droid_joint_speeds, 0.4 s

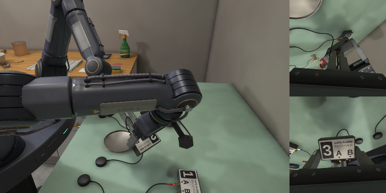R joints 5 62 39 47 -25 104 63, 547 -81 105, -42 30 -85, -57 -82 0, 84. L joints -39 32 -10 112 29 -8 99, 519 -66 124, 66 -46 -60, 75 41 51, 8. Torso joints 510. Camera 640 -515 467, -18 87 -46, 98 21 1

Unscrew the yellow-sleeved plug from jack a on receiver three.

[0.00, 0.00, 0.00, 0.00, 0.00, 0.00, 0.00, 0.35, 0.22, -0.01, 0.29, 0.00, 0.69, -0.11, 0.75, 1.00, 0.000]
